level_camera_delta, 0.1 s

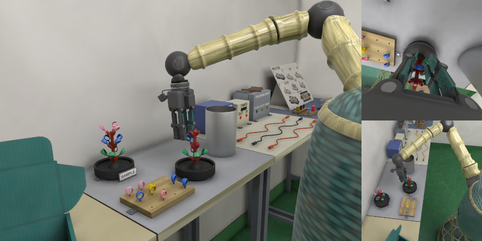R 5 306 989, 7 99 -9, 68 2 73, 28. Camera 1261, -1 26 97, 100 2 0

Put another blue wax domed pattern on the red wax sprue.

R486483502501500502500
